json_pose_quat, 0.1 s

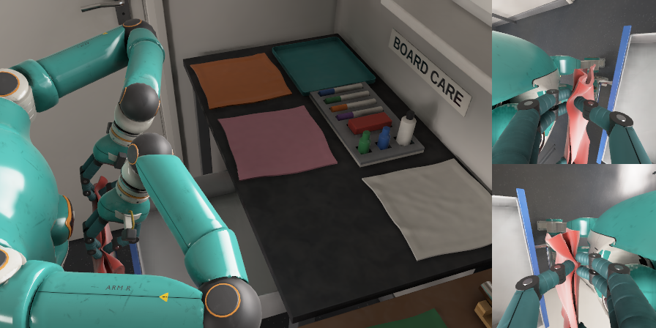R 229 -70 895, -50 0 -87, -87 -2 50, 1, tips 0 -8 143, 12 10 146, -12 11 146. L 231 84 894, -51 -1 -86, 86 1 -51, 3, tips 0 8 142, 12 -11 146, -12 -12 146. Base. Camera 323 -682 1622, 21 70 -68, 95 -30 -1
{"right": {"position": [0.229, -0.070, 0.895], "rotation": [0.180, 0.689, -0.678, -0.184], "gripper": 0.001, "thumb": [0.000, -0.008, 0.143], "index": [0.012, 0.010, 0.146], "middle": [-0.012, 0.011, 0.146]}, "left": {"position": [0.231, 0.084, 0.894], "rotation": [0.184, -0.679, -0.686, 0.187], "gripper": 0.003, "thumb": [0.000, 0.008, 0.142], "index": [0.012, -0.011, 0.146], "middle": [-0.012, -0.012, 0.146]}, "base": [0.000, 0.000, 0.000]}

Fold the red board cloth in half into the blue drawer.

{"right": {"position": [0.229, -0.071, 0.884], "rotation": [0.181, 0.689, -0.677, -0.184], "gripper": 0.000, "thumb": [0.000, 0.008, 0.134], "index": [0.012, -0.006, 0.138], "middle": [-0.012, -0.005, 0.138]}, "left": {"position": [0.231, 0.085, 0.884], "rotation": [0.185, -0.679, -0.685, 0.187], "gripper": 0.000, "thumb": [0.000, -0.007, 0.135], "index": [0.012, 0.004, 0.139], "middle": [-0.012, 0.005, 0.138]}}
